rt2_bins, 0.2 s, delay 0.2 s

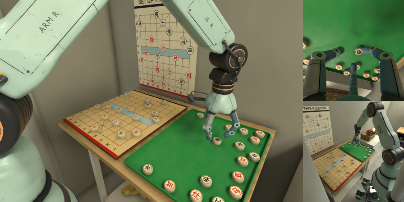R 409 -302 63, 0 1 -100, 95 -30 -1, 53, tips 0 -35 147, 30 17 147, -29 17 146. Base. Camera -104 -380 413, 76 49 -43, 52 -85 -4

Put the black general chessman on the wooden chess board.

0 136 108 124 128 128 142 160 128 128 128 128 128 128 128 128 128 128 128 128
